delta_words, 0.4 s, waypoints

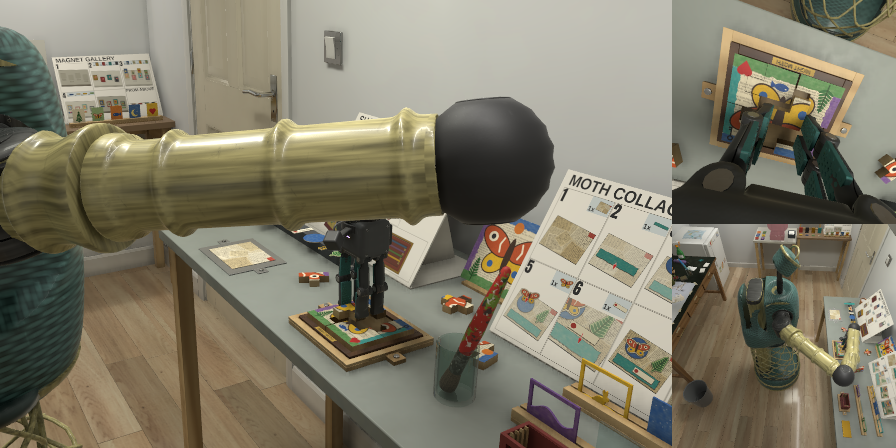R 46 499 1060, 0 100 0, -52 0 85, 38. Camera 1355, 0 33 95, 100 -1 0

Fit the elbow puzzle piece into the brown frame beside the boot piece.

R left 2 near 2 tipaway 0 close 6
